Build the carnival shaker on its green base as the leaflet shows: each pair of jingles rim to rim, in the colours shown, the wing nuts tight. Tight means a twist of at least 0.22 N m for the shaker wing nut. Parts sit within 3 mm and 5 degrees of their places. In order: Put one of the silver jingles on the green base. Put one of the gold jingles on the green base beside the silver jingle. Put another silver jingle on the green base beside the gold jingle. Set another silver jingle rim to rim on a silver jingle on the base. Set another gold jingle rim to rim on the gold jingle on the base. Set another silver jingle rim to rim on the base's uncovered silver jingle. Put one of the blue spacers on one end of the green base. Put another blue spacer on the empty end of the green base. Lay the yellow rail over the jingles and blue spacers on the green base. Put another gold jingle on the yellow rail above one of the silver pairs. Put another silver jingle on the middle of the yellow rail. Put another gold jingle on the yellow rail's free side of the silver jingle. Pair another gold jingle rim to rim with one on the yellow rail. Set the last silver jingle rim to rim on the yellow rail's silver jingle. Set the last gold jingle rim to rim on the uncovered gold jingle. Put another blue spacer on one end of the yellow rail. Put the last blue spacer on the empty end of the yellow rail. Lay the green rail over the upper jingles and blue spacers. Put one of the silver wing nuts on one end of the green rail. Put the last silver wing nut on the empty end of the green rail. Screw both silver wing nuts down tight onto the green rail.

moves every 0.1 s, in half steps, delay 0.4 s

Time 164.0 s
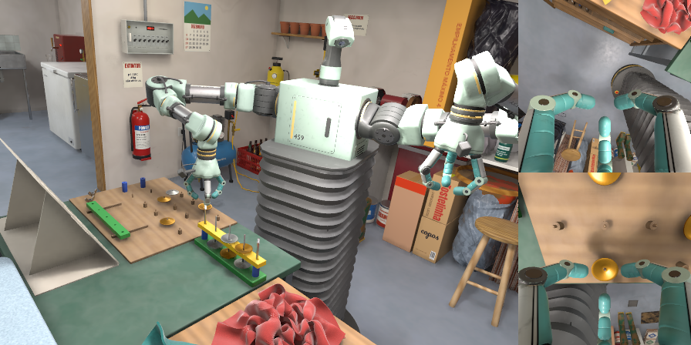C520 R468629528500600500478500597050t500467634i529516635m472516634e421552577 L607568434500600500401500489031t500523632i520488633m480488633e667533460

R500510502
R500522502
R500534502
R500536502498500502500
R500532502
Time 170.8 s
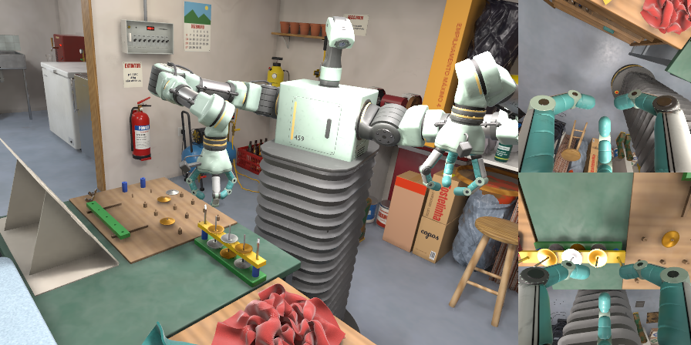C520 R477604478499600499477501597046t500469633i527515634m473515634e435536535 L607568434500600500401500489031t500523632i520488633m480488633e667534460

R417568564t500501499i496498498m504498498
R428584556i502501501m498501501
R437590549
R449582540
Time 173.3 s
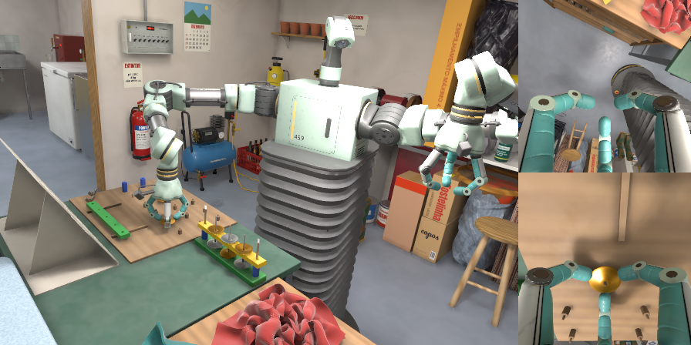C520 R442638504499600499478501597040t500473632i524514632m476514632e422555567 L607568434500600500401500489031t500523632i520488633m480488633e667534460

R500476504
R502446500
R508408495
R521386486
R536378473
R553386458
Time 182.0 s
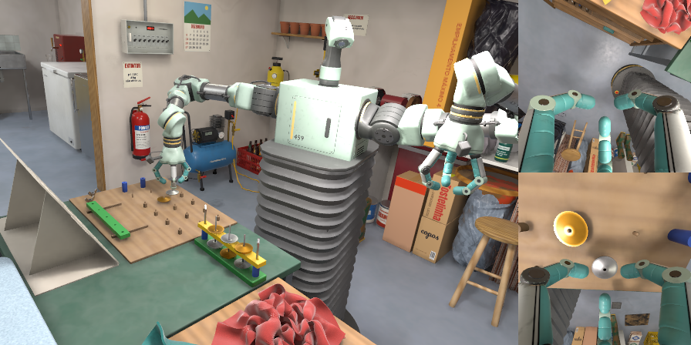C520 R433634561500600500472500596050t500467634i529516634m472517634e435557629 L607568434500600500401500489031t500523632i520488633m480488633e667534460

R500502500i495497500m504497500
Rm505497500
Rt500502500i499499500m502499500
Rt500505499i498499499m503499499
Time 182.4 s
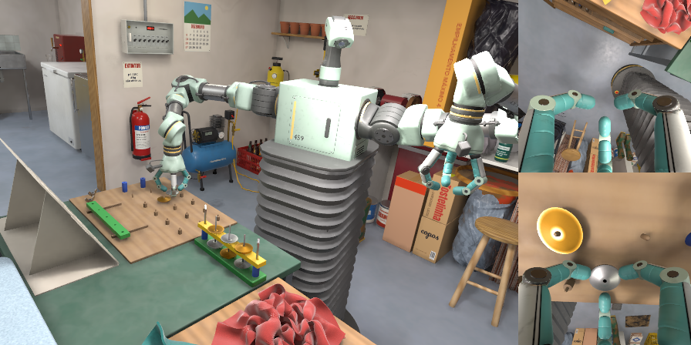C520 R433640561500600500472500596043t500471633i526515633m474515633e433557627 L607568434500600500401500489031t500523632i520488633m480488633e667534460

Rt500507498i495497497m505497497
hold
R500490504
R500470504t500505498
R504438496
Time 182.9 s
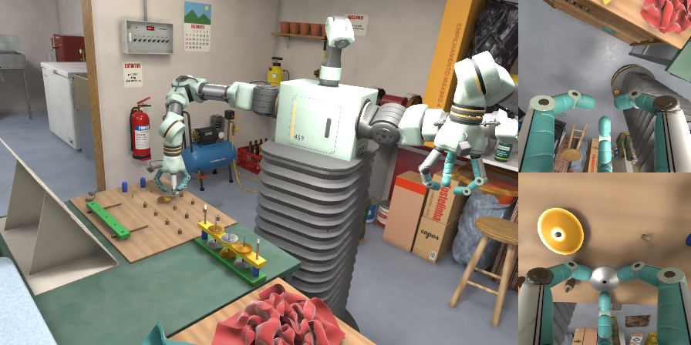C520 R434640561500600500472500596039t500473633i523514633m476514633e433557627 L607568434500600500401500489031t500523632i520488633m480488633e667534460

R511406483
R525394462
R541402435
R557422407500502500500e450462397
R566442391e445452362
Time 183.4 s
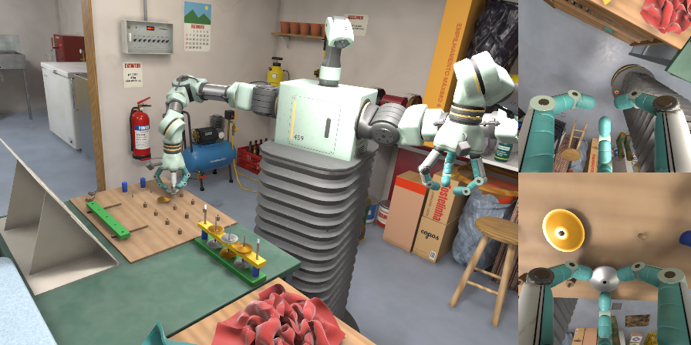C520 R433638561500600500472500596039t500473633i523514633m476514633e434557628 L607568434500600500401500489031t500523632i520488633m480488633e667534460

R571454382
R573462382500502500500
R576462384
R576462384500502498500
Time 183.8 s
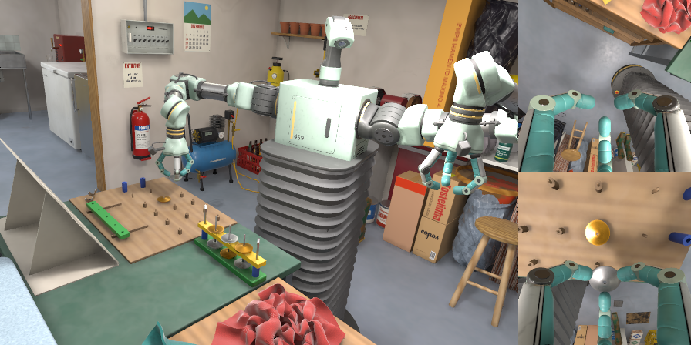C520 R439621552500600500472500596039t500473633i523514633m476514633e430554621 L607568435500600500401500489031t500523632i520488633m480488633e667533460

R573462382500502498500
R573464380
R573468380498502500500
R575476380498502500500
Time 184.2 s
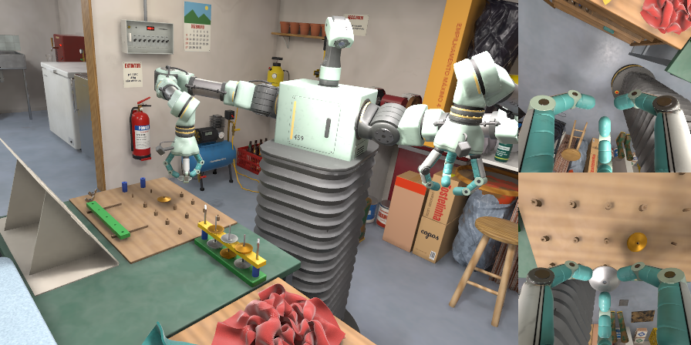C520 R451614531499600500473500596039t500473633i523514633m476514633e422545595 L607568434501600500401500489031t500523632i520488633m480488633e667534460

R575484380
R575492380500502500500
R575498380
R573500380498504498500
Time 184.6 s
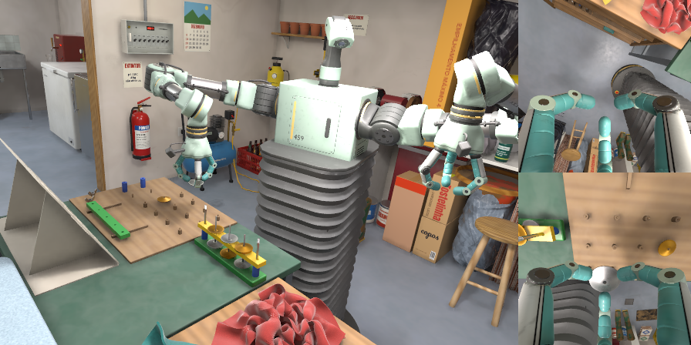C520 R462608514500600501474499597039t500473633i523514633m476514633e422540567 L607568434500600500401500489031t500523632i520488633m480488633e667534460

R573502382
R570502386
R561502401498502500500
R548500422
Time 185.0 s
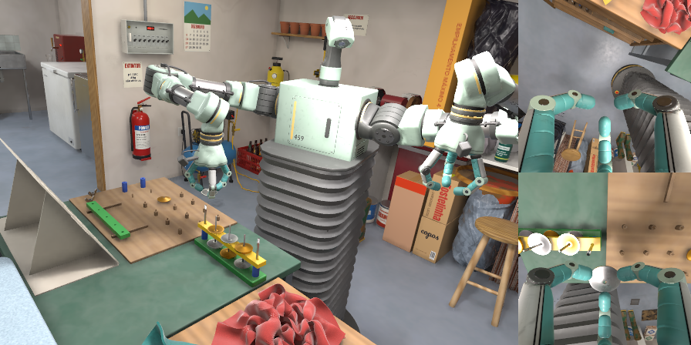C520 R476606490500600501475499597039t500473633i523514633m476514633e430539542 L607568434500600500401500489031t500523632i520488633m480488633e667534460

R530500452
R516498477
hold
hold
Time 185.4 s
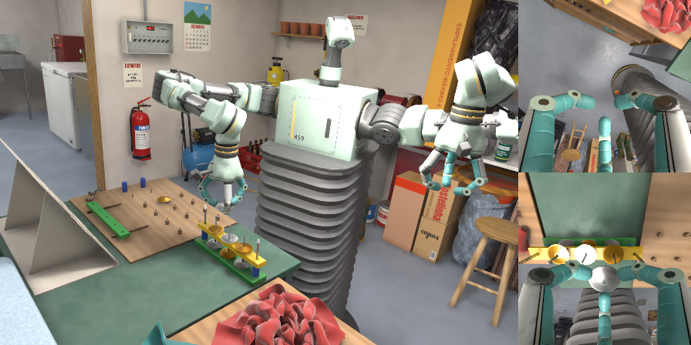C520 R488607470500600501477499597039t500473633i523514633m476514633e442540523 L607568434500600500401500489031t500523632i520488633m480488633e667534460

hold
Rt500506497i496495498m506497498
R498500502
R496508502
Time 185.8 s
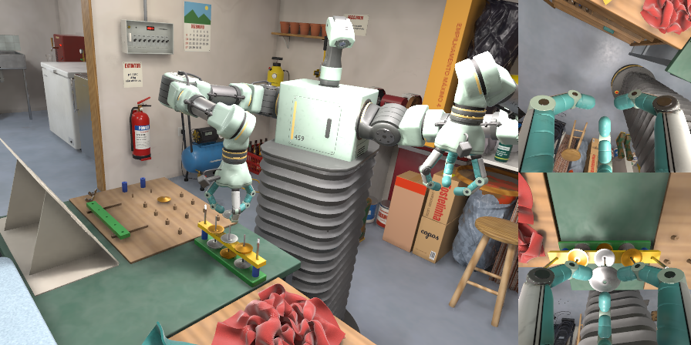C520 R492607464500600500477500597039t500473633i523514633m476514633e447540518 L607568434500600500401500489031t500523632i520488633m480488633e667534460

R494518502
R496526502
R498530502
R500530502
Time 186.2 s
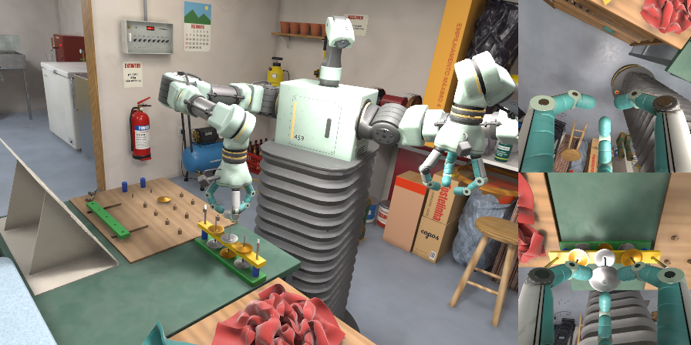C520 R492607464500600500477500597039t500473633i523514633m476514633e447540518 L607568434500600500401500489031t500523632i520488633m480488633e667534460

R500530504
R500526504
R498524504
R498528504
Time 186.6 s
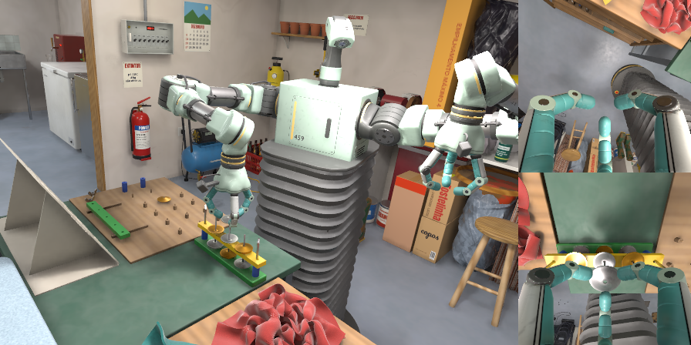C520 R491611463500600500477500597039t500473633i524514633m477515633e447543518 L607568434500600500401500489031t500523632i520488633m480488633e667534460

R498536504
R500538502
R500532502t500504498i496498498m504497498
R500520502t500501499i499499499m501499499
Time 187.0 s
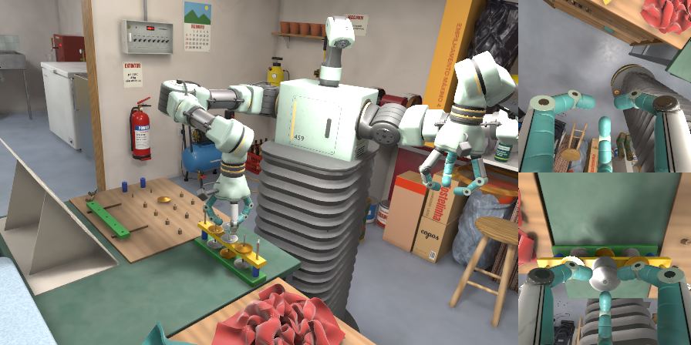C520 R491616463500600500477500597039t500473633i524514633m477515633e447546517 L607568434500600500401500489031t500523632i520488633m480488633e667534460

R500510504t500499500i501500500m499500500
Rt500497500i502501500m498501500
Rt500496500i504502500m497502500
R498498502t500494502i505503502m495503502
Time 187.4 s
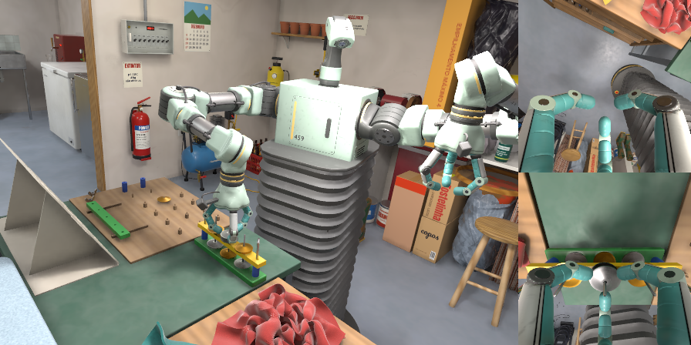C520 R491622463500600500477500597039t500473633i524514633m476515633e447550517 L607568434500600500401500489031t500523632i520488633m480488633e667534460

Rm496502501
hold
Rm499500500
R500486504
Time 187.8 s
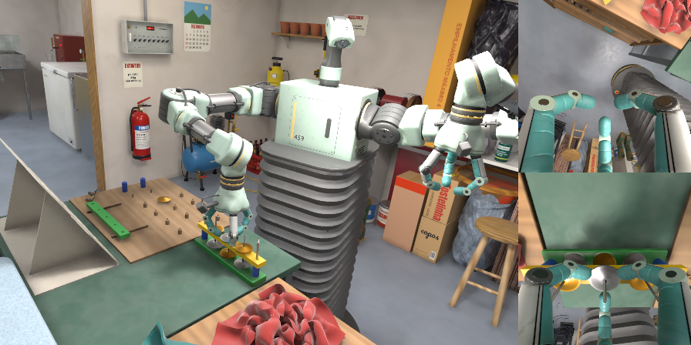C520 R491624464500600500477500597042t500471633i525514633m475515633e447551517 L607568434500600500401500489031t500523632i520488633m480488633e667534460

R500466504
R500436502
R500406502
R493396513t500501499i499500500m501499500
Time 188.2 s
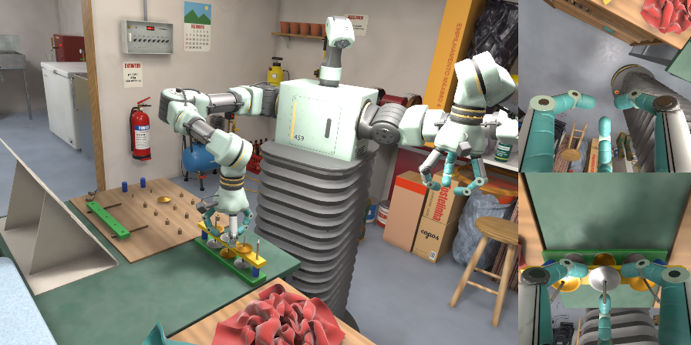C520 R491624463500600500477500597051t500466635i529516635m471517635e447551517 L607568434500600500401500489031t500523632i520488633m480488633e667534460

R480404528t500504498i496498498m504497498
R460434553i497499498m503498498
R440466579t500501500i499500500m501499500
R423490600t500503498i496498497m504498497
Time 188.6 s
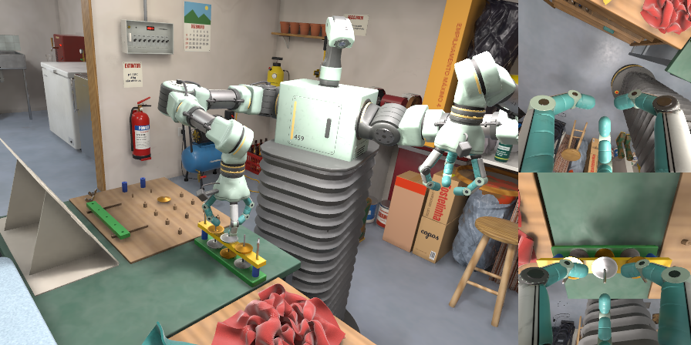C520 R491616463500600500477500597051t500466635i529516635m471517635e447546517 L607568434500600500401500489031t500523632i520488633m480488633e667534460

R416504611t500498501i498499499m502499499
R414508613t500500499i496497498m504498498
R414508613i501500501m499501501
R414512613i499499500m501499500
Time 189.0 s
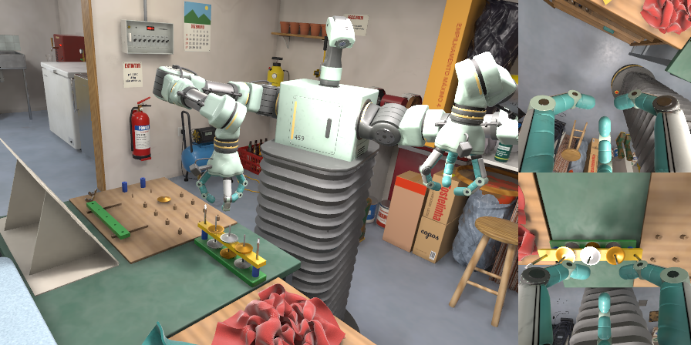C520 R484603472500600500477500597045t500469633i527516634m473515633e441537525 L607568434500600500401500489031t500523632i520488633m480488633e667534460

R414518613t500501500i502501501m498501501
R416528611
R418538608
R420546606
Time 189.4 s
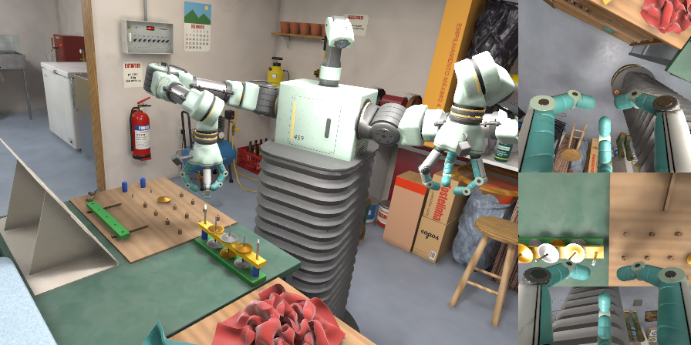C520 R470605491500600499477501597041t500470632i524514632m476514632e429538545 L607568434500600500401500489031t500523632i520488633m480488633e667534460

R422552606
R422554604
R422556604
R423554602
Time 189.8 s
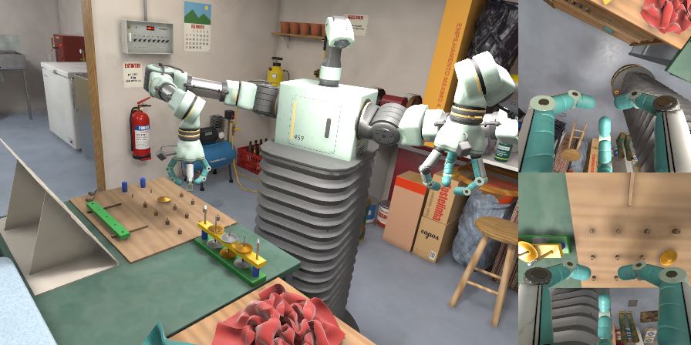C520 R456610509500600500477501597042t500471632i525514633m475514632e422541567 L607568434500600500401500489031t500523632i520488633m480488633e667534460

R425552598
R434546585
R449536568
R467522545
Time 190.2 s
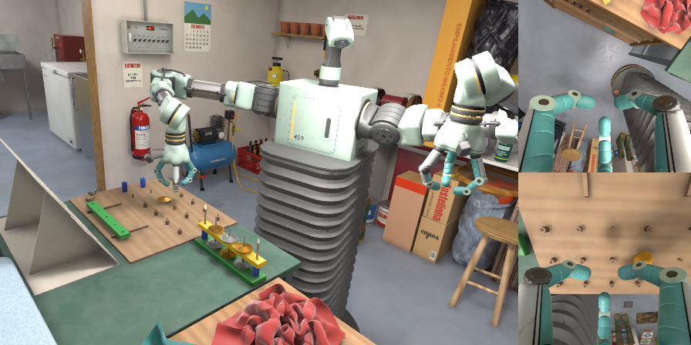C520 R442619526500600500477500597042t500471632i525514633m475514632e421547590 L607568434500600500401500489031t500523632i520488633m480488633e667534460

hold
hold
hold
hold
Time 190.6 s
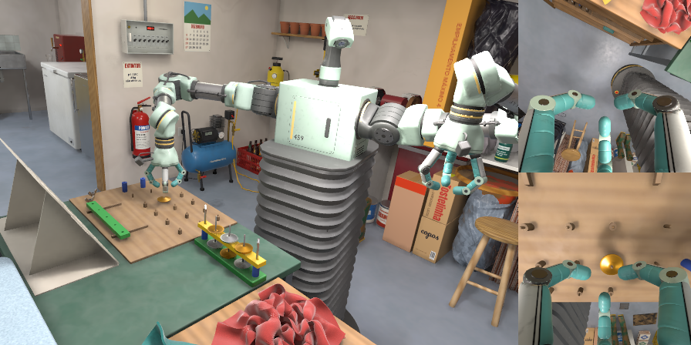C520 R432627540501600500477500597042t500471632i525514633m475514632e424552607 L607568435500600500401500489031t500523632i520488633m480488633e667534460

hold
R502518502
R502536502e493504486
R502550502e493506482
R502546500
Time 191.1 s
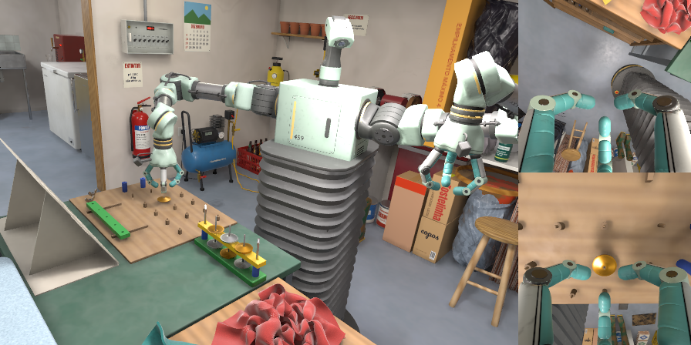C520 R430628541500600500477500597042t500471632i525514633m475514632e425553610 L607568434500600500401500489031t500523632i520488633m480488633e667534460

R502538502
R500530502t500504500i497498500m503498500
R500518502t500503500i497498499m503499499
R500510502t500503500i497499500m503499500
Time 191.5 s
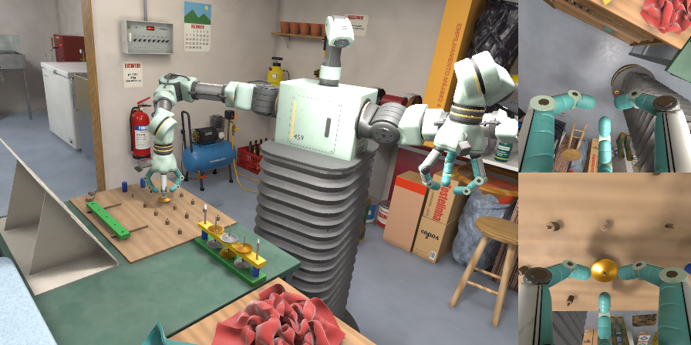C520 R431634541500600500477500597042t500471632i525514633m475514632e425553609 L607568434500600500401500489031t500523632i520488633m480488633e667533460

Rt500501499i498498499m502499499
Rt500503499i495497498m505497498
hold
hold
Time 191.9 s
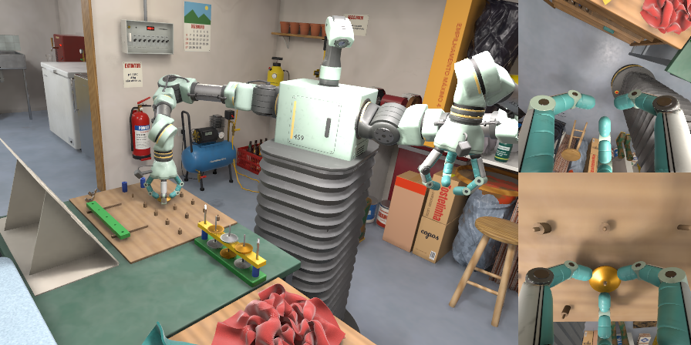C520 R430638541500600500477500597040t500473632i524514632m475514632e424555607 L607568434500600500401500489031t500523632i520488633m480488633e667533460

hold
R500486502
R502462502
R507428491
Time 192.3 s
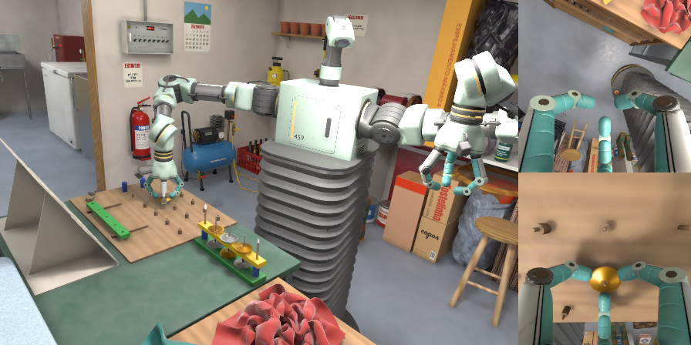C520 R430638541500600500477500597039t500473632i524514632m476514632e424555607 L607568434500600500401500489031t500523632i520488633m480488633e667533460

R519400481
R539398455
R555410432
R570430411e478460393
R577444402e482458373
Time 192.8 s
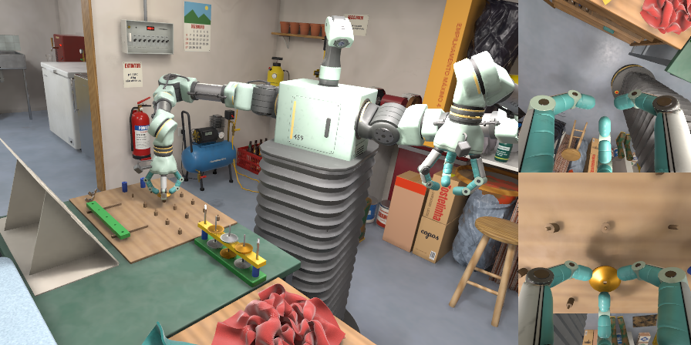C520 R431634541500600500477500597039t500473633i524514632m476513632e425554608 L606568434501600500401500489031t500523632i520488633m480488633e667533460

R581450398
R583454398
R583456398
R583458398
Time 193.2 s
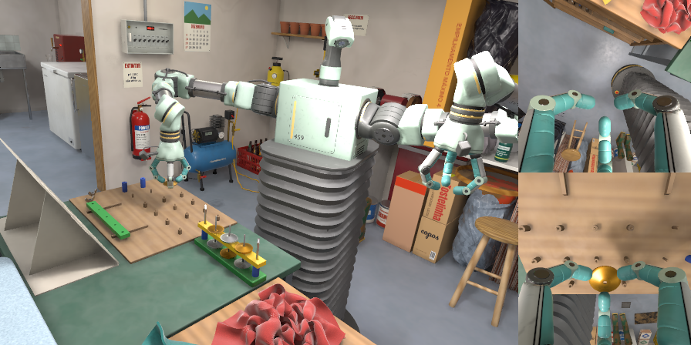C520 R440617529500600500477500597039t500473633i524514632m476513632e422549599 L607568434500600500401500489031t500523632i520488633m480488633e667533460

R582466396
R582474394
R584486393
R584496393i496498499m504499499
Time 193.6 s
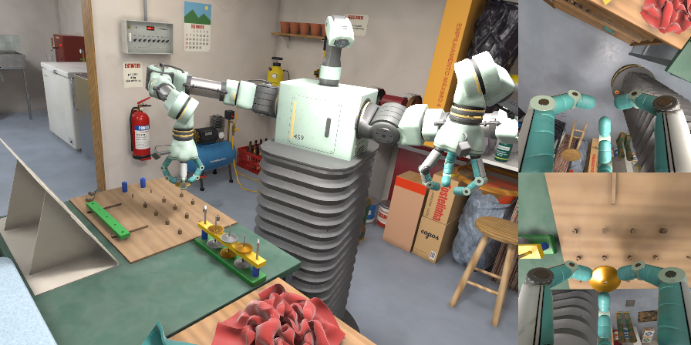C520 R453610511500600500477500597039t500473633i524514632m476513632e421542576 L607568434500600500401500489031t500523632i520488633m480488633e667533460

R581502398
R575504404
R560502423
R546500444
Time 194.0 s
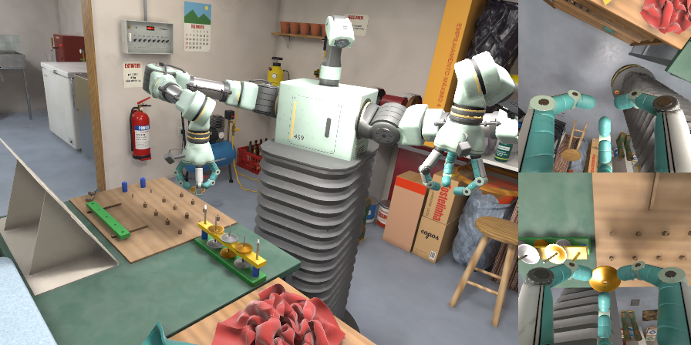C520 R465606495500600501477499597039t500473633i524514632m476513632e426539553 L607568434500600500401500489031t500523632i520488633m480488633e667533460

R526498470
hold
hold
hold
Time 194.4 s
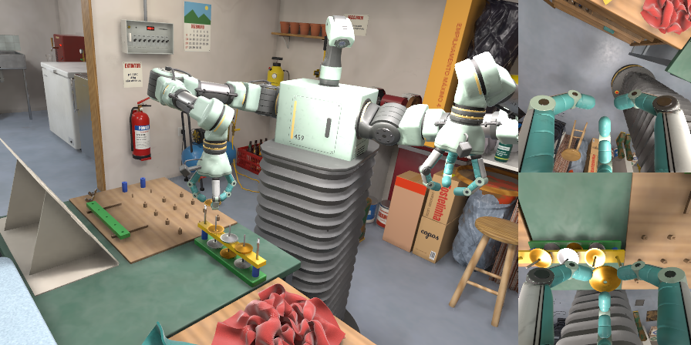C520 R479607477500600501477499597039t500473633i524514633m476514633e435540533 L607568434500600500401500489031t500523632i520488633m480488633e667533460

hold
hold
R498510502
R498520502
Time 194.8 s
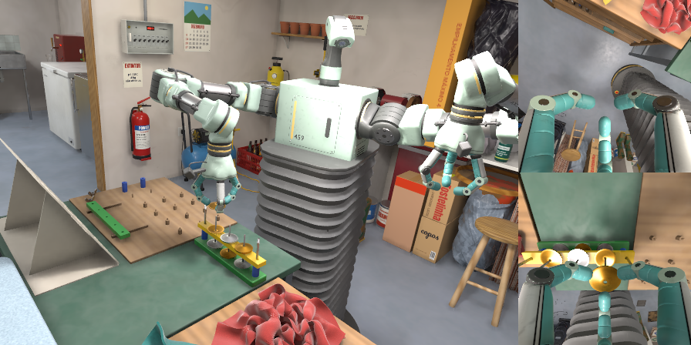C520 R482607474500600500477500597039t500473633i524514633m476514633e438540529 L607568434500600500401500489031t500523632i520488633m480488633e667533460

R498530502
R498532502
R498530502
R498528502
R500524504
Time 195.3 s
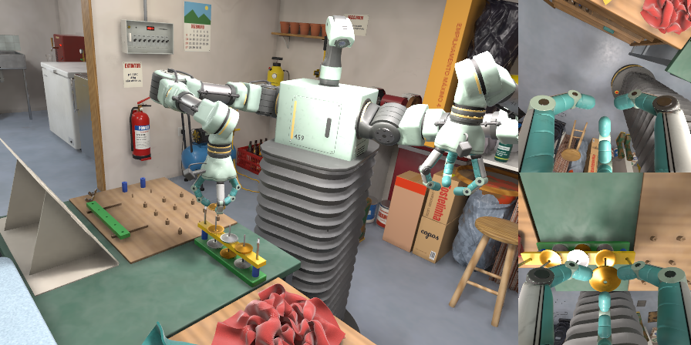C520 R482609474500600500477500597039t500473633i524514633m476514633e438541529 L607568434500600500401500489031t500523632i520488633m480488633e667533460

R500524504
R500530504
R500536504
R500538502
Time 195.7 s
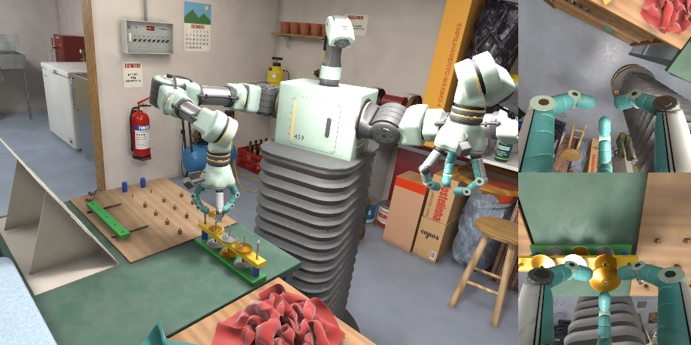C520 R481614474500600500477500597039t500473633i524514633m476514633e438544528 L607568434500600500401500489031t500523632i520488633m480488633e667533460

R498532502t500502499i497498499m503499499
R498520502t500501500i499499500m501500500
R498510502t500499500i501500500m499500500
Rt500497500i502501500m498501500
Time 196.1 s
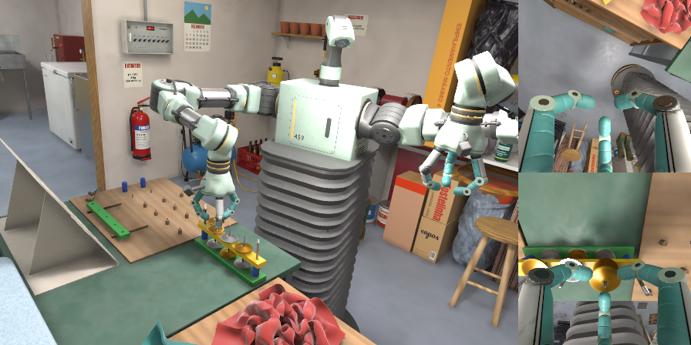C520 R482619474500600500477500597039t500473633i524514633m476514633e438548528 L607568434500600500401500489031t500523632i520488633m480488633e667533460

Rt500496500i503502500m497502500
R500498504t500495501i504503501m496503501
hold
Rt500498501
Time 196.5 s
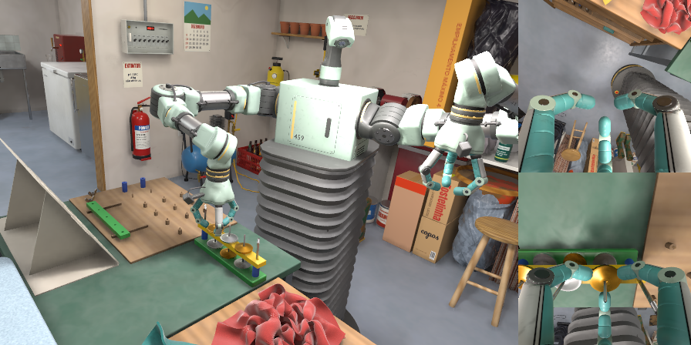C520 R481624474500600500477500597039t500473633i524514633m476514633e438551527 L607568434500600500401500489031t500523632i520488633m480488633e667533460

hold
hold
R500478502
R500454502
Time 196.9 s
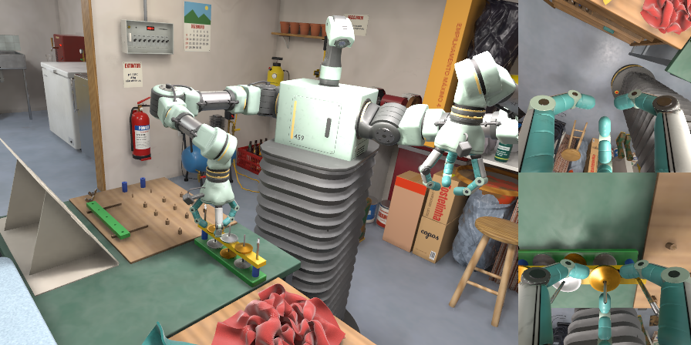C520 R481624474500600500477500597048t500468633i528516634m473516633e438551528 L607568434500600500401500489031t500523632i520488633m480488633e667533460

R500420502
R496398506t500504499i496498499m503498499
R487398517t500505499m504497499
R474416534
R452450562i496497499m505497499
